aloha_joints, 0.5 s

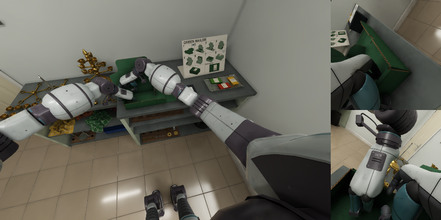R joints 64 12 -47 69 71 -65 -52, 788 110 77, 10 13 -99, 13 98 14, 17, tips 24 33 133, 24 86 140, 8 54 93. L joints 75 42 -80 89 71 -46 -56, 752 144 19, 42 20 -89, 2 97 23, 15, tips 24 -33 134, 26 -81 135, 8 -55 91. Torso joints 528. Base. Camera 149 -17 691, 54 -13 -83, -24 -97 0
[1.310, 0.735, -1.404, 1.560, 1.247, -0.811, -0.985, 0.12, 0.024, -0.033, 0.134, 0.026, -0.081, 0.135, 0.008, -0.055, 0.091, 1.111, 0.201, -0.812, 1.207, 1.231, -1.127, -0.902, 0.15, 0.024, 0.033, 0.133, 0.024, 0.086, 0.140, 0.008, 0.054, 0.093, 0.528, 0.000, 0.000, 0.000]

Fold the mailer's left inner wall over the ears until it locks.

[1.306, 0.734, -1.405, 1.558, 1.249, -0.809, -0.987, 0.11, 0.024, -0.035, 0.133, 0.026, -0.081, 0.135, 0.008, -0.055, 0.092, 1.129, 0.204, -0.816, 1.225, 1.219, -1.154, -0.869, 0.14, 0.024, 0.032, 0.133, 0.025, 0.084, 0.136, 0.008, 0.054, 0.093, 0.530, 0.000, 0.000, 0.000]
